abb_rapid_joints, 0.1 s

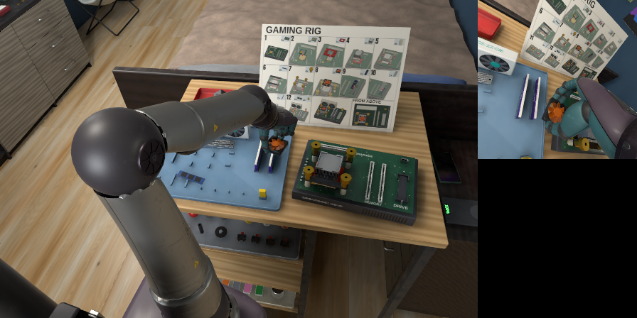R joints -52 10 -56 113 2 26 12, 517 -10 130, 0 1 -100, 97 -25 -1, 44, tips 15 17 124, 24 76 125, 6 76 125, -10 42 56, -22 42 51. Torso joints 561. Base. Camera -109 -193 774, 62 28 -73, 33 -94 -8
MoveAbsJ [-51.7,9.7,-56.2,112.6,1.9,26.0,11.8], vmax, fine, tool0;
g_MoveTo 44.2;
Set_thumb [14.7,16.7,124.3];
Set_index [23.5,75.8,125.2];
Set_middle [6.3,75.9,125.0];
Set_ring [-10.1,42.4,56.0];
Set_little [-22.0,42.0,51.0];
Set_torso [560.5];
Set_base [0.0,0.0,0.0];

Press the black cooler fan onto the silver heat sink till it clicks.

MoveAbsJ [-28.7,8.2,-45.7,111.1,23.1,27.8,-23.8], vmax, fine, tool0;
g_MoveTo 29.6;
Set_thumb [17.0,45.1,117.1];
Set_index [21.9,60.5,122.3];
Set_middle [5.5,61.7,121.1];
Set_ring [-10.6,41.9,56.6];
Set_little [-21.5,41.6,51.3];
Set_base [0.1,0.2,0.0];
